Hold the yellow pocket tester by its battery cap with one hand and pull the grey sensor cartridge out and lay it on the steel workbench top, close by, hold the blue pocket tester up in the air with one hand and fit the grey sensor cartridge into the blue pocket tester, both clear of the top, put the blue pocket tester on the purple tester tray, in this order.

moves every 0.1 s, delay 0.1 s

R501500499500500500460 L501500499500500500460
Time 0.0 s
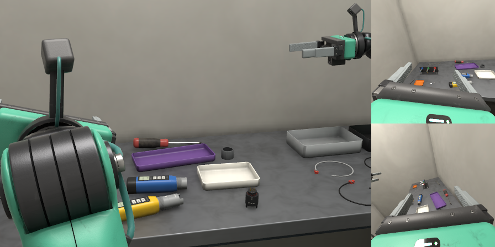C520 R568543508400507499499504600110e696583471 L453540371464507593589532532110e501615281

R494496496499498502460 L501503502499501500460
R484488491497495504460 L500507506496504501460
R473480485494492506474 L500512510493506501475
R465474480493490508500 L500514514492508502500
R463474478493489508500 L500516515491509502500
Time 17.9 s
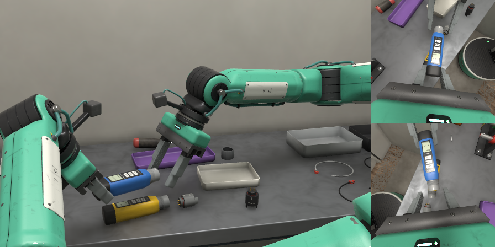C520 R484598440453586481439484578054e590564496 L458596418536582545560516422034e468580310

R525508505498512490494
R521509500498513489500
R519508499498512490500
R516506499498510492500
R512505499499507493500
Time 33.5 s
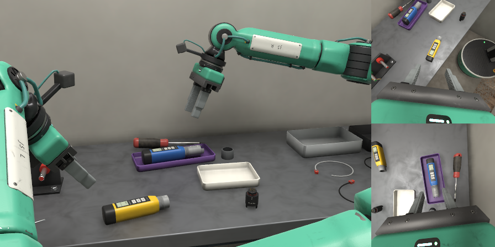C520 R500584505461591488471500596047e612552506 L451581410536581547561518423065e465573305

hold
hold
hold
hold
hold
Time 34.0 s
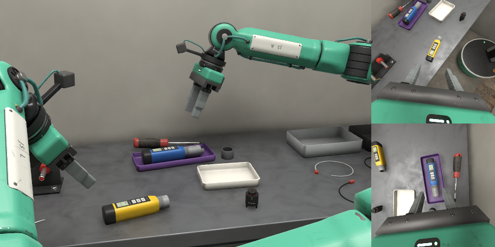C520 R500584505461591488471500596047e612552506 L451581410536581547561518423065e465573305

done
